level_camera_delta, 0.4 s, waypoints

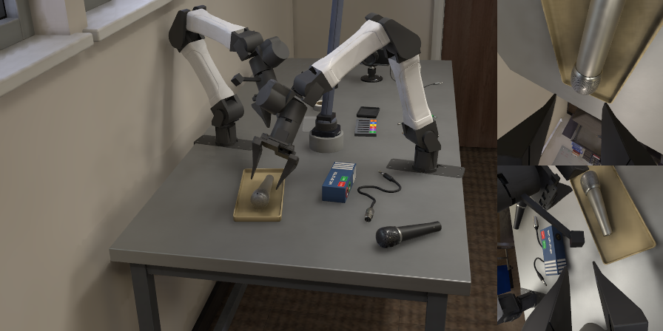R 31 614 1628, 26 76 -60, -83 49 26, 34. L 4 696 1441, -43 75 -51, 90 35 -26, 63. Camera 1619, -2 41 91, 100 5 0

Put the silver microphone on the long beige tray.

R500500500 L523459509509515516500
